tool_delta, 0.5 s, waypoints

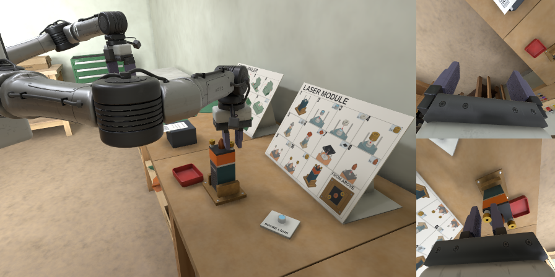R 49 316 680, 0 100 0, -99 0 -15, 22. L -324 165 999, 0 100 0, 77 0 -63, 94. Base. Camera 495, -2 40 91, 100 6 0

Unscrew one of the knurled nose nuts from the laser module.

R496490500500500422490 L500500500 B500500500
